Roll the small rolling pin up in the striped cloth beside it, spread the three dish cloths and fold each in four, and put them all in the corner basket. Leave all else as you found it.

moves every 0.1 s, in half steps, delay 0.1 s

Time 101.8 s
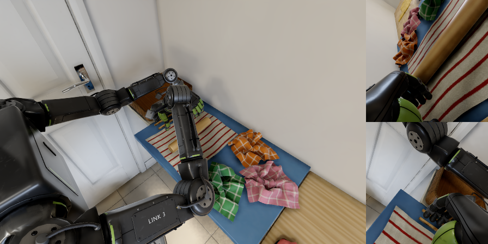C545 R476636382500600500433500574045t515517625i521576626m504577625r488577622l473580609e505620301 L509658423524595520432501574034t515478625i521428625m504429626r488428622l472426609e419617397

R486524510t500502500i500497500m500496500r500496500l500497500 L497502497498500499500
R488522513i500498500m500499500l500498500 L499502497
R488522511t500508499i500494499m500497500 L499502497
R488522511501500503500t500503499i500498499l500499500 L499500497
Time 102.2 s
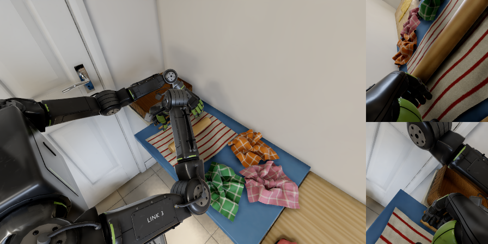C545 R473641385500600501432499574036t515520624i521571626m504572625r488572622l473574610e503622302 L509659423524595519432502574034t515478625i521428625m504429626r488428622l472426609e419617397

R486524510t500501500i500501500m500499500 L499502497501500498500
R489526509m500501500
R491526508m500501500 L498502499498500499500
R492526506i500501500 L498502499
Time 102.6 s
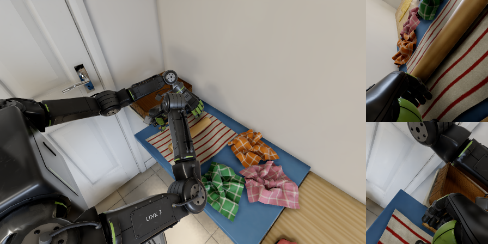C545 R471646387498600501432498574033t515523624i521570625m504571625r488572622l473574609e501624302 L509660423524595519432502574034t515478625i521428625m504429626r488428622l472426609e419617397

R492526504
R494526504 L497502495
R495528503 L497502497501500498500
R498528499 L499502497
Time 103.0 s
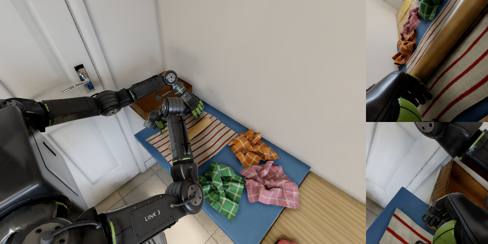C545 R470653389498600501432498574034t515523624i521571625m504571625r488572622l473574609e498627302 L509661423525595518433503574034t515478625i521428625m504429626r488428622l472426609e419618397

R499528497 L499500497
R501526498 L499502497498500499500
R499524497
R498516499 L499500497
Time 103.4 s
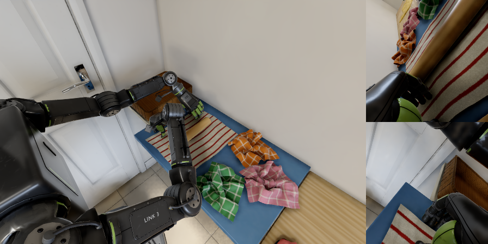C545 R469660389498600501432498574034t515523624i521571625m504571625r488572622l473574609e497630301 L509662423525595518432504574034t515478625i521428625m504429626r488428622l472426609e419618397

R499512497
R501506498 Lt500500499
hold
hold
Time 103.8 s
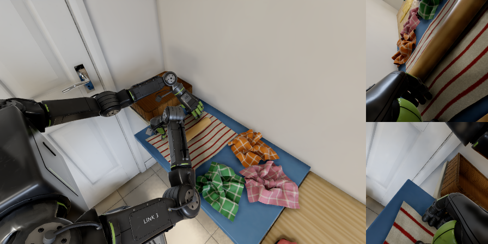C545 R469662389498600501432498574034t515523624i521571625m504571625r488572622l473574609e497631301 L509662423525595518433504574034t515478625i521428625m504429626r488428622l472426609e419618397

hold
R499498497 L499500497
R499500497 L499502497
R499502497 Li499500500
Lt500500501
hold
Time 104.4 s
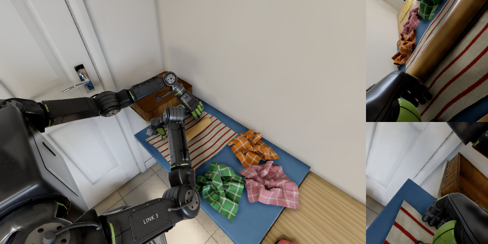C545 R469663389499600501432498574034t515523624i521571625m504571625r488572622l473574609e497631301 L509662423526595518433504574034t515478624i520429625m504429626r488428622l472426609e419618397

hold
R500500500
Lt501500500i501500500
R498500499
hold
R499500497
Lt501501500
Rt500505500i500495500m500495500r500495500l500496500 Lt501495500i500504500m500506500r500505500l500505500
R501500496 L499502496
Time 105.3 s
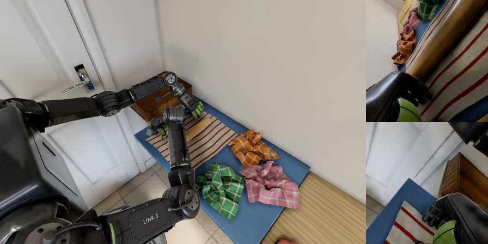C545 R469663389499600501432498574033t515523624i521570625m504570625r488571622l473573610e497631301 L509662423525595518432504574033t515477624i521429625m504430626r488429622l472427609e419618396

R504500495t500505500i500495500m500495500r500495500l500496500 L502502494t500495500i500504500m500506499r500506500l500505500
R504500495t500505500i500495500m500495500r500495500l500495500 L502502494t500495500i500505500m500506500r500505500l500505500
R502500494t500505500i500495500m500495500r500495500l500495500 L502502494t501495500i500504500m500505500r500505500l500505500
R502500494t500505500i500495500m500495500r500494500l500494500 L502502494t501495500i500504500m500505500r500506500l501505500
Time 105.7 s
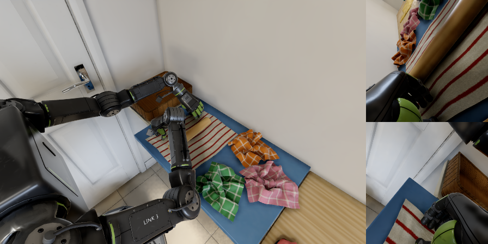C545 R470663388499600501432498574020t515528625i521563625m504563626r488564622l472567610e497631300 L510662422526595518433504574020t514472625i521435625m504438626r488436622l472434609e420618396

R504500495t500505500i500495500m500494500r500494500l500494500 L502502494t501495500i500504500m500506500r500506500l501505500
R504500495t500505500i500495500m500495500r500494500l500494500 L502502494t500495500i500504500m500505500r500506500l500505500
R504500495t500506500i500495500m500494500r500494500l500494500 L501502496t500495500i500504500m500505500r500506500l500505500
R504500495t500506500i500494500m500494500r500494500l500494500 L501502496t500494500i500504501m500506500r500506500l500505500
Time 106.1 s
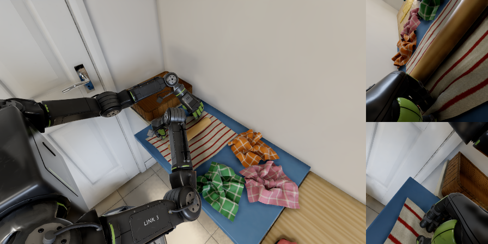C545 R471663387499600501432498574009t515533625i521557626m504557626r488556622l472559610e498631299 L511662421526595518433505574009t515466625i521440625m504444626r488444622l472440609e421617396

R504500495t500506500i500494500m500494500r500494500l500494500 L501502496t500494500i500504501m500506500r500506500l500505500
R504500495t500506500i500494500m500494500r500494500l500494500 L501502496t500494500i500505500m500506500r500506500l500505500
R504500495t500507499i500494499m500494499r500494500l500494500 L501504496t500494500i500506500m500505500r500506499l500505500
Rt500507499i500494498l501495499 Lt500493499i500506499m500504499l500505500
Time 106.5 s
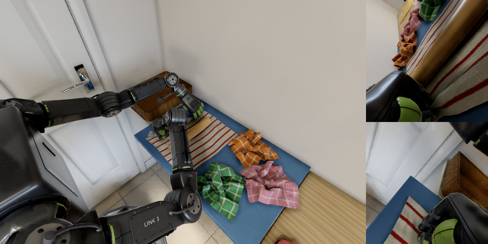C545 R472663387499600501432498574000t515539625i521552626m504550626r487550622l472553610e498631299 L511662421526595517433505574000t515461625i521445626m504450626r488450622l472445609e421617395

Rt500507500m500497500 Lt500492499i500506499l500505500
Rm500498500 Lt501492498i500504499m501504498
Rt500506499i499499500m500499500 Lt501484494i499509497m501506497
Rt501514495i499492497m500496498 Lt502476490i499513495m501508496
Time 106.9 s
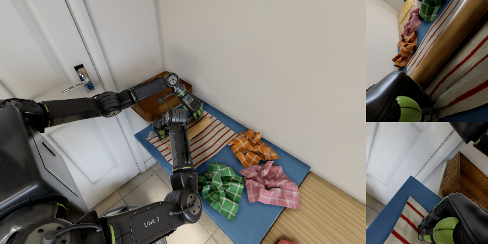C545 R472663386499600501432498574000t515541626i522551626m504548626r487547622l473549609e498631298 L512662421526595518433505574000t515461626i521447626m504451627r488453621l472451609e421617395

Rt502522492i498487495m501494497 Lt502474489i499515494m501509496
Rt503526489i498484493m501492496
R499500497m501493496 Lt502474489
Li497514494
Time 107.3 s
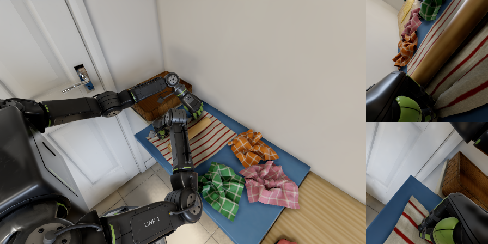C545 R472663386499600501432498574000t514545625i523550626m504547626r487547622l473549609e498631298 L512661421526595518433505574000t516460626i523447626m505452627r488453621l472451609e421617395

hold
Ri495486494
R498498499t502516494i496490496m500499498r500504500l499504501
R498494499t501497499i497504499m500507499r500511501l498511502
R498490499t501480501i498519501m499521501r499521501l499523501
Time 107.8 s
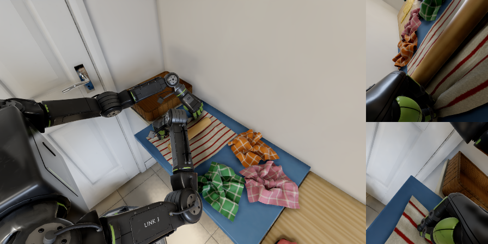C545 R472663386499600501432498574000t515546624i523552626m504549625r487551622l472553610e498631298 L512661421526595518433505574000t516460625i523447626m505452627r488453621l472451609e421617395

R500486500t501477500i499521499m499525500r500521500
R497486503501500498500t500478500i499516499m500518500r500515499l501512499
R494490506499500497500i500508499m501509500r501508499l501507499
R491496508497500497500
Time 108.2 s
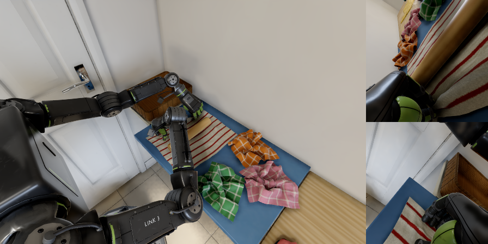C545 R471661387499600501432499574033t515523625i521571625m504572625r487571622l472572610e498631299 L512661421526595518433505574000t516460625i523447626m505452627r488453621l472451609e421617395

R491498508497500497500
R491498508497500497500
R491498508495500496500
R492500506
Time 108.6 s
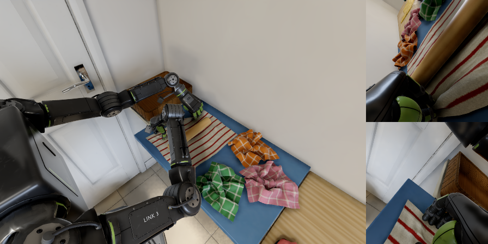C545 R470661389501600498432502574038t515520624i521573625m504573625r488573622l472576609e497629302 L512661421526595518433505574000t516460625i523447626m505452627r488453621l472451609e421617395

R495502503499500497500
R497504501
R498504499
hold
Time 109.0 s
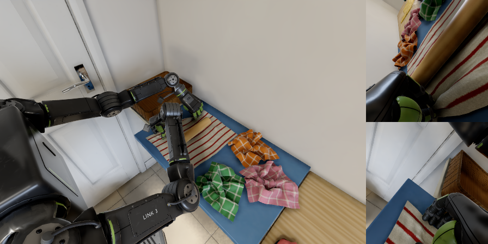C545 R469661390503600497433504574038t515520624i521573625m504573625r488573622l472576609e496628304 L512661421526595518433505574000t516460625i523447626m505452627r488453621l472451609e421617395

hold
hold
R498502499
R498506499
R499506497
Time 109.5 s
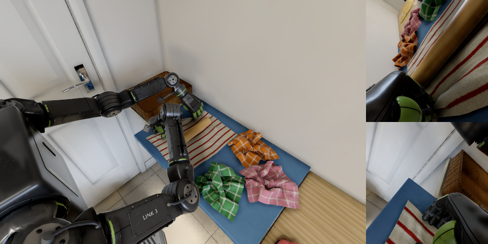C545 R469662390503600497432504574038t515520624i521573625m504573625r488573622l472576609e496629304 L512661421526595518433505574000t516460625i523447626m505452627r488453621l472451609e421617395

R501504498
hold
Ri499500500
hold
Rm499500500
hold
R501504498
R501504498501500503500i500501501
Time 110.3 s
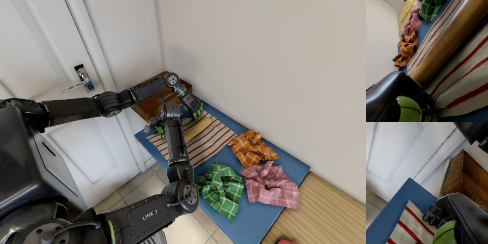C545 R469663390503600497432504574038t515520624i521573625m504573625r488573622l472576609e496629304 L512661421526595518433505574000t516460625i523447626m505452627r488453621l472451609e421617395

R501506496503500503500
R503506497503502503500
Ri501502500m500501500
hold
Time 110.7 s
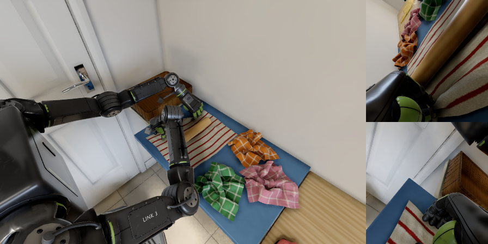C545 R469663390500600500433500574038t515520624i521573626m503573625r488573622l472576609e496630302 L512661421526595518433505574000t516460625i523447626m505452627r488453621l472451609e421617395

hold
R501504496t500505500i500495500m501496500r500494500l500495500
R502504494
Rm500496500r500494500
R504506495t500504500i500495500m500496500r500494500l500495500
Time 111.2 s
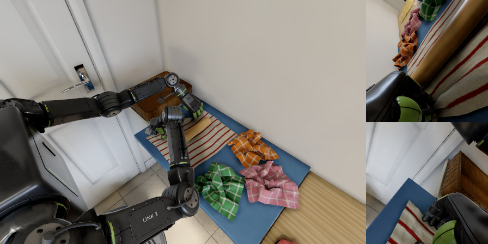C545 R469663389500600500433500574032t515523624i521569625m504570625r488568622l472571609e496630302 L512661421526595518433505574000t516460625i523447626m505452627r488453621l472451609e421617395

Rt500504500i500495500m500496500r500494500l500495500
R502504494t500504500i500495500m500496500r500494500l500495500
R502506494t499505500i500495500m500496500r500494500l500494500
R502506494t500505500i500495500m500496500r500494500l500494500
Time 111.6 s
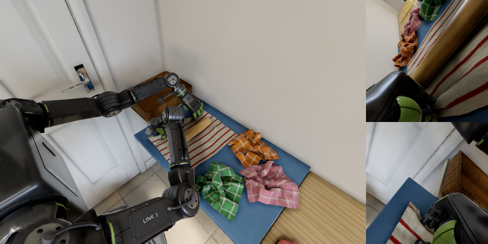C545 R470663389500600500433500574025t515526624i521565625m504566625r488562622l472566609e497630301 L512661421526595518433505574000t516460625i523447626m505452627r488453621l472451609e421617395

R504506495t500505500i500495500m500496500r500494500l501494500
R504506495t500506500i500495500m500496500r500494500l501494500
R502506494t500506500i500495500m500496500r500494500l500494500
R502506494t500506500i500495500m500496500r500494499l500494500
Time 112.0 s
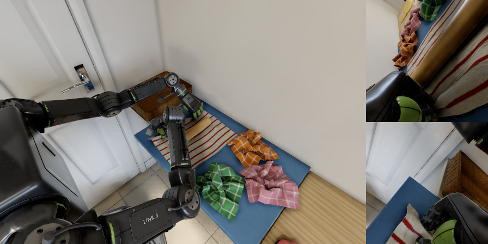C545 R470663388500600500433500574015t515530625i521559625m504561625r488555622l473559610e497631301 L512661421526595518433505574000t516460625i523447626m505452627r488453621l472451609e421617395

Rt500507499i500495500m500496500r500494499l500494500
R501506496t500507499i500495500m500496500l500494500
Rt500507499i500495499m500495500
Ri500495499m500495500
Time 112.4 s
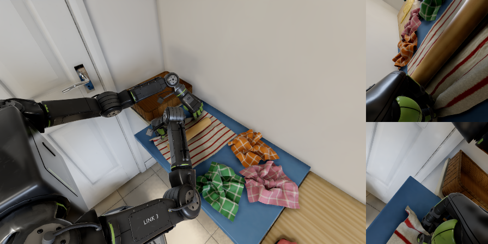C545 R471663388500600500433501574003t515536625i521553626m504556625r488548621l472551610e497631300 L512661421526595518433505574000t516460625i523447626m505452627r488453621l472451609e421617395

Rt500506500i500495499m500495500
Rt500501500m500495500
Ri500498499m500494499
Rt500509498i499495498m500498499
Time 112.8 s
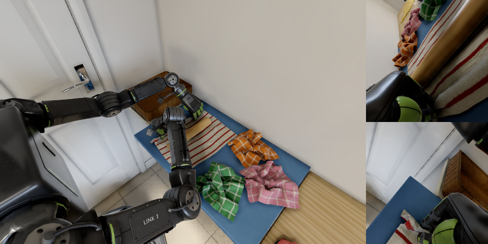C545 R471663388500600500433500574000t515537626i522552626m504552626r488547621l472549610e497631300 L512661421526595518433505574000t516460625i523447626m505452627r488453621l472451609e421617395

Rt501518495i499492497m500497498
R501506496t502526490i498488495m501495497 L496504499
R502500494t503528489i498486494 L496498499
R502492494m501494497 L498490499
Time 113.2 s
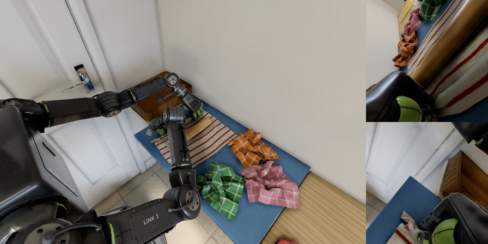C545 R471663388500600500433501574000t515537626i521550625m504551626r488547621l472549610e497631300 L512661421526595518433505574000t516460625i523447626m505452627r488453621l472451609e421617395

R502478492 L503480497
R503466490502500501500 L507468492t501477491i497513495m500507496
R507466485 L509466486t500483494i497510496m499505497
R510468482 L510468482t500486495i498508497m499504497
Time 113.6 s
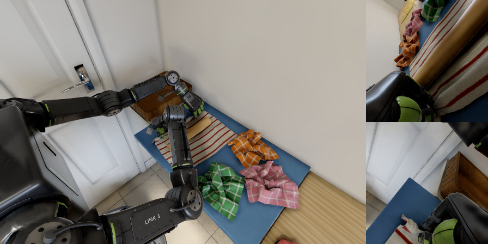C545 R472658386500600500433500574000t513537625i519550625m505551626r488547621l472549610e499629299 L513657420526595518433504574000t516460625i522447626m505452626r488453621l472451609e422616395

R512470483 L512470483
R514472483 L512470483
R514474481 L512476483504500501500
R515474480503498503500 L514482481507500504500
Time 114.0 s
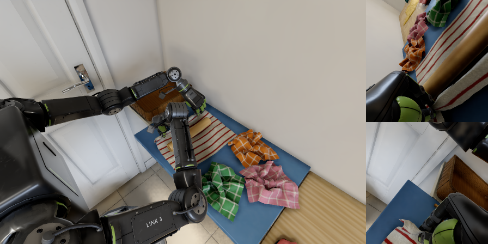C545 R474653383500600500433500574000t513537625i519550625m505551626r488547621l472549610e502627297 L516651417525595518433504574000t515460625i522446626m503452626r488453621l472451609e424614395

R517478478506498506500 L515484480511500506500
R517484478508500509500 L516484478511500506500
R517488478510502509500e515504467 L515486480511500506500
R518488476510500509500e513506464 L515488480513500506500
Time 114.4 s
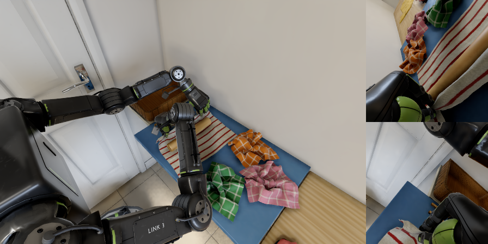C545 R478649379496600504433495574000t513537625i519550625m505551626r488547621l472549610e504628293 L519649414522595524433497574000t515460625i522446626m503452626r488453621l472451609e426612393

R518486476510500509500 L514488477513500506500
R517488478510500509500 L513490479510500507500e521474488
R517492480510500507500 L512494481510500507500e520470490
R515498480510500507500 L511498485511500506500e519478487
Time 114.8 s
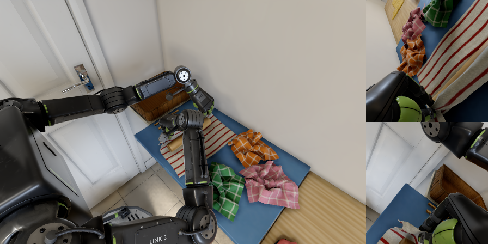C545 R482646374488599512434483573000t513537625i519550625m505551626r488547621l472549610e507630284 L522647409516593533433486573000t515460625i522446626m503452626r488453621l472451609e431606390

R515502480510500509500 L512502483511502506500e520480483
R514502481510500509500 L512502483513502506500e521478481
R514504483510500509500 L509502484513500506500e521480481
R514504483512500510500 L510502482511500506500e522480478
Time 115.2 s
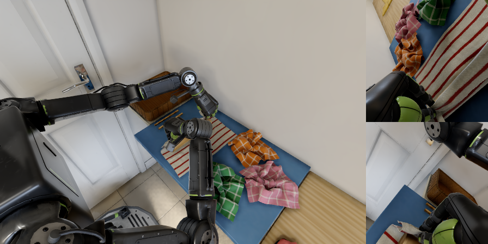C545 R486647371482596520435474571000t513537625i519550625m505551626r488547621l472549610e506633277 L526647406512591541435476572000t515460625i522446626m503452626r488453621l472451609e435603387

R514506481510500509500 L509506484510500507500e524476470
R514506481510500509500 L512506483511500506500e527478467
R514510481510500507500 L511508485511500506500e525478462
R512512483508500507500 L509510486511502506500e523476461
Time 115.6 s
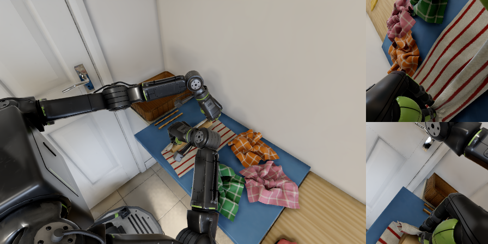C545 R488648368476594526437465569000t513537626i519550625m505551626r488547621l472549610e505636272 L528649403508588547436469570000t515460625i522446626m503452626r488453621l472451609e439599382

R509510486506500506500 L506508489507502504500
R507508492505500504500 L502504492506500502500
L497502495504500501500
R498500499
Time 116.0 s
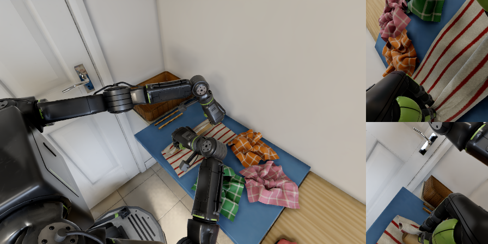C545 R491651365472591531439458567000t513537626i519550625m505551626r488547621l472549610e504638268 L530651401505585552438462568000t515460625i522446626m503452626r488453621l472451609e443595374

R496498499
L496496499
hold
hold
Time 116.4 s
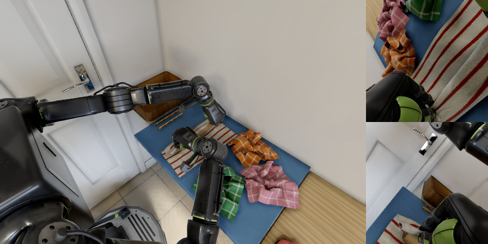C545 R491651365472591531439458567000t513537626i519550625m505551626r488547621l472549610e504638267 L530651401505585552438461568000t515460625i522446626m503452626r488453621l472451609e444594374

hold
hold
R496498501
R495498503
hold
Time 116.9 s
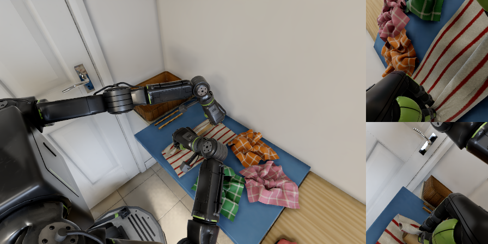C545 R491651365472591531439458567000t513537626i519550625m505551626r488547621l472549610e504638268 L530651401505585552438462568000t515460625i522446626m503452626r488453621l472451609e444594373

hold
hold
R499500497501500503500 L496498494501500498500
R502502494504500506500 L499502491
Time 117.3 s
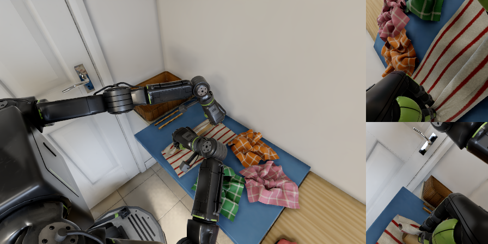C545 R491651365471590531439457567000t513537626i519550625m505551626r488547621l472549610e504639268 L531651401505585553438462568000t515460625i522446626m503452626r488453621l472451609e443595374

R506506489506500506500 L501504490503502497500
R508506488508500507500 L504504487504502495500
R510508488508500507500 L502506486504502495500e492512512
R507508490508500507500 L502506486502502494500e494506511
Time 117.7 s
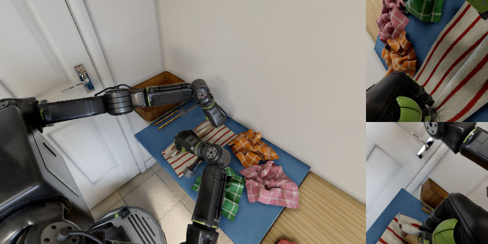C545 R492652363467587536441451565000t513537626i519550625m505551626r488547621l472549610e502640265 L532653399508584554437462568000t515460625i522446626m503452626r488453621l472451609e443597375

R505506491 L501504490501502496500e497500503
R502504492503500503500 L501502492501502496500
R501500496
hold
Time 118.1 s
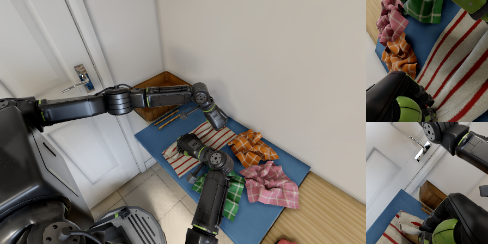C545 R494654361464585539443447563000t513537626i519550625m505551626r488547621l472549610e501642263 L533654397511583555437462568000t515460625i522446626m503452626r488453621l472451609e442598377

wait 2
R498498499t504527490i501487495m500494497r500501500 Lt501487496r500499500
R501496498t503517494i502495498m499501499r499507501l499505500 L497496497t500495498i499502499m501497500r499493501l499494501
R501496496t502499498i502509501m499512500r499514501l499515501 L499496496t500507499i499491500m500486500r499486501l499485501
R501496496t501488499i501518501m500518501r500517501l500518500 L499494496t500515499i499485499m501482500r500483501l500479500
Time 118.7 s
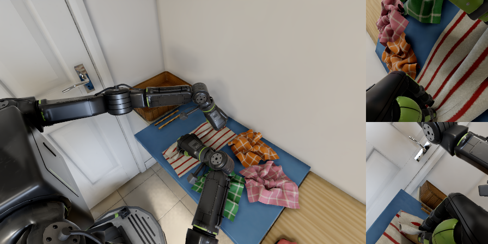C545 R494654361464585539443447563000t514537625i521550626m504552625r487551622l472551610e501642263 L534654396511583555437463568000t515460625i522446626m504450626r487449622l471448610e442598376

R499496496t501486499i500519500m500516500r501512500l501517500 Lt500517499i500483500m500486499r501488500l501483499
R501496496i500515499r501509499l501510499 L497496497t500511500i500491499m500490500r501491499l501492499e506488496
R501496496t500495500i500506499r500506499 L497496497m500495500r500494499l501497499
R501496496 L499494497r500496500
